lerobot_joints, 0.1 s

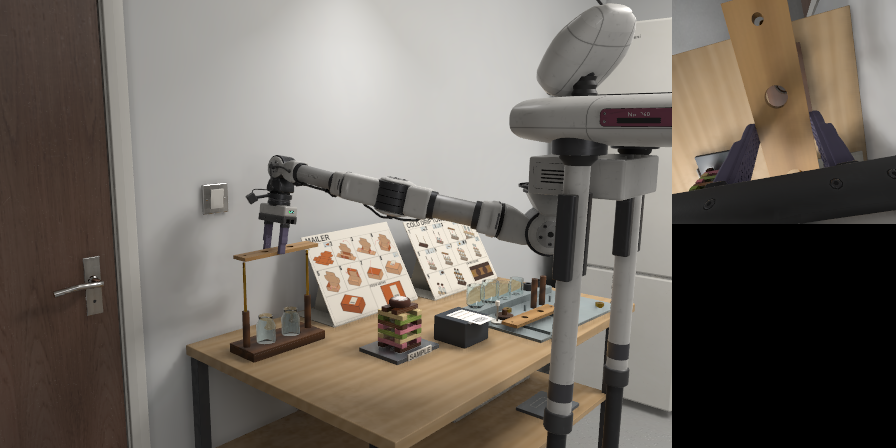R joints -36 101 93 33 91 97 95, 902 266 1066, 0 17 -99, 100 -2 0, 53. Torso joints 681. Base. Camera -399 1339 1419, 69 -70 -17, -71 -70 -1
{"j1.pos": -35.7, "j2.pos": 101.5, "j3.pos": 93.1, "j4.pos": 32.7, "j5.pos": 90.7, "j6.pos": 97.3, "j7.pos": 95.0, "grip.pos": 48, "t1.pos": 681.0, "forward.pos": 0.0, "left.pos": 0.0, "turn_left.pos": 0.0}

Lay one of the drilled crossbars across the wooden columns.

{"j1.pos": -36.0, "j2.pos": 100.7, "j3.pos": 93.3, "j4.pos": 33.6, "j5.pos": 91.0, "j6.pos": 96.2, "j7.pos": 94.5, "grip.pos": 39, "t1.pos": 681.0, "forward.pos": -0.2, "left.pos": -0.1, "turn_left.pos": 0.0}
